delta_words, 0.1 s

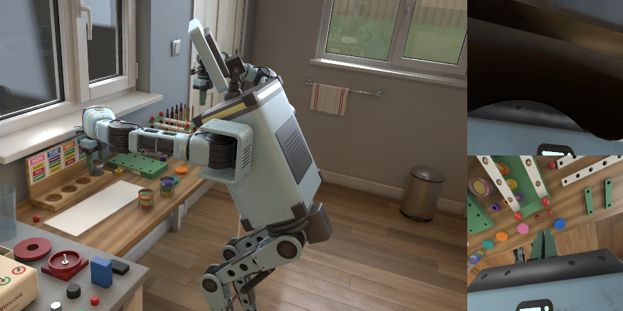R -102 577 1989, 0 100 0, 53 0 85, 3. L -504 762 1586, 1 100 0, 38 0 92, 56. Base. Camera 832, 3 39 92, 100 -9 0

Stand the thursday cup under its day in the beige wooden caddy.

R right 0 open 4 L away 1 open 12 B500500500
